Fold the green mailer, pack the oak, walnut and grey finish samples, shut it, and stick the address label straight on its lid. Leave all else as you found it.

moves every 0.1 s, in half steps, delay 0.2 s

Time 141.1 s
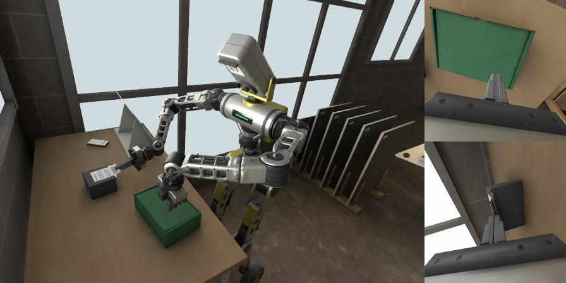C529 R401660464424521439516598513000e451615561 L473652398489599513565517426000e551590382

R580444455497490513500
R602470444497488513500
R613484440497490513500
R611484442497492513500
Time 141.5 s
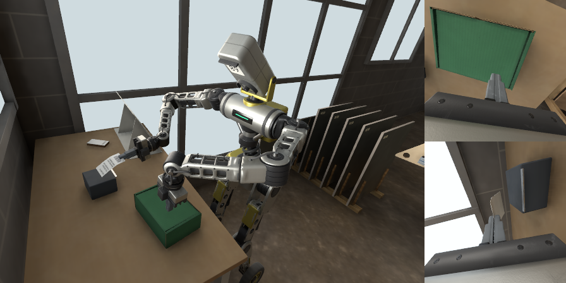C529 R412643459425515435509599512000e450611562 L474652398489599513565517426000e551590382

R610486441496494507500e493546427
R608490436496496505500e496550411
R603496430496500502500e508560394
R600508427496504499500e524566384
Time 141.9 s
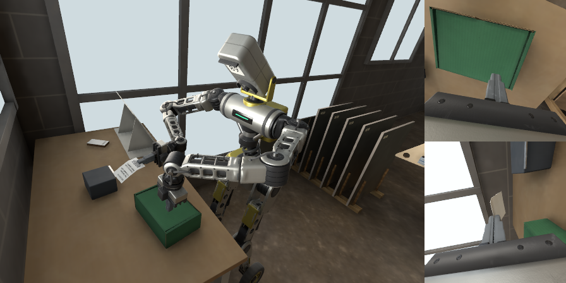C529 R436640446428507431501600510000e449620550 L474652398489599513565517426000e551590382

R596522429495506496500e541566383
R592532434497506495500e554562392
R584534456497506495500e554552420
R569530482497506495500e547538450
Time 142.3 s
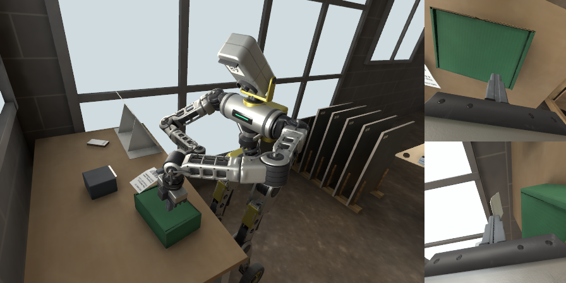C529 R458641431427505432501600506000e454634526 L474652398489599513565517426000e551590382

R541518498
hold
hold
hold
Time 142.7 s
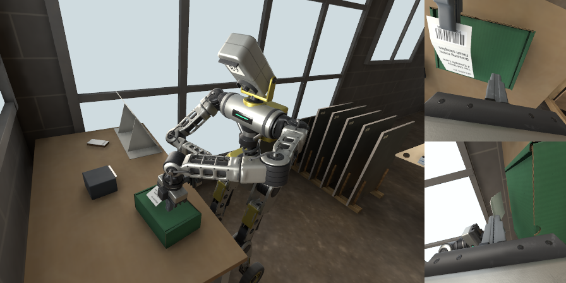C529 R473647426424507435505600504000e464642513 L474652398489599513565517426000e551590382

R500500500
hold
R500514500 L490502512
R500538500 L472504534
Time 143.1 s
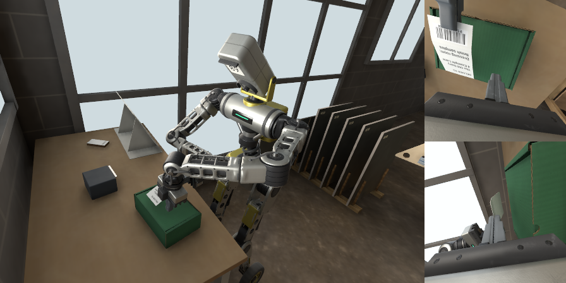C529 R473647426424507435505600505000e464642513 L474652398489599513565517426000e551590382

R500554500 L458508551
R500554500 L453508557
R500540500 L455518554
R500518500 L460532548
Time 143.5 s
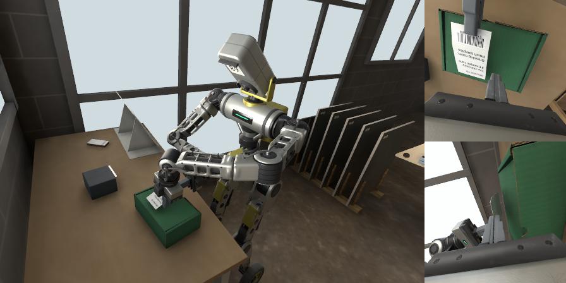C529 R473654426424507435505600505000e466644514 L468653404489599513565517426000e545591386

L473542532
L488544514
R500500500 L499532502
L500516500
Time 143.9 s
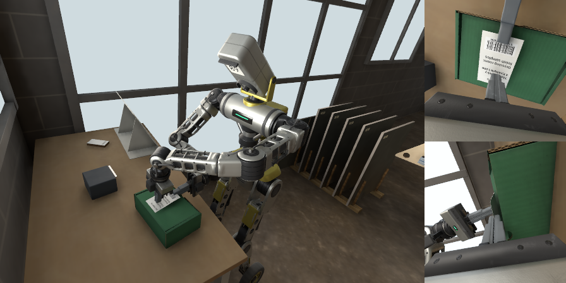C529 R473659426425507435505600504000e467646515 L460659414489599513565517426000e536595393

hold
hold
R500496500500500500512
R500494500
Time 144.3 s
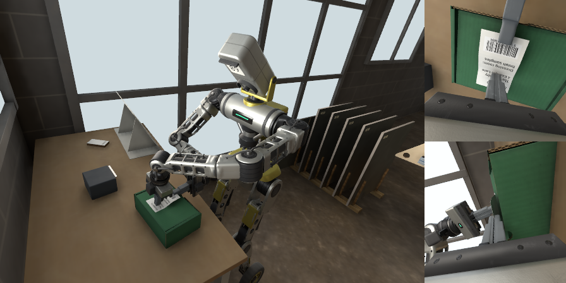C529 R473659426425507435505600505000e467646515 L460662414489599513565517426000e536597394

R500498500
R503500503
R522498521e502504504
R541492542e504508511
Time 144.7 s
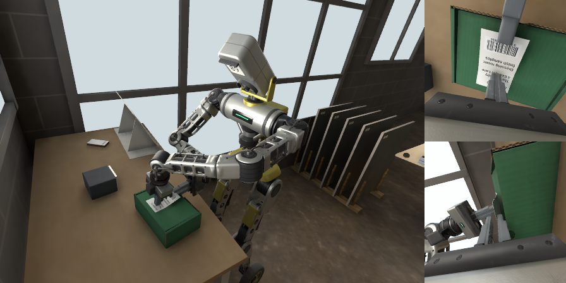C529 R473658426425507435505600504012e467646515 L459662414489599513565517426000e536597394

R537476559e501508527 Le501496498
R522460568e505514554 L502506501
R510454566e512518567 L505496504
R502456557e507510558 L511484509
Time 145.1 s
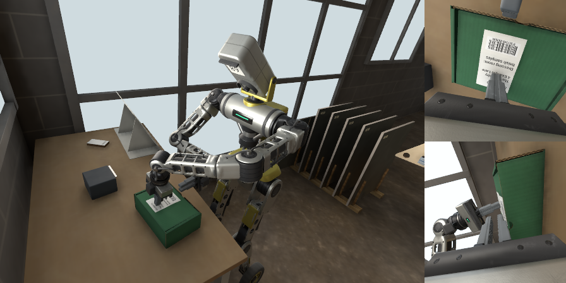C529 R479655434425507435505600505012e467647518 L459662414489599513565517426000e536597394

R499472533e500502531 L525486521
R499490510 L534498528
L524514518
L509518505
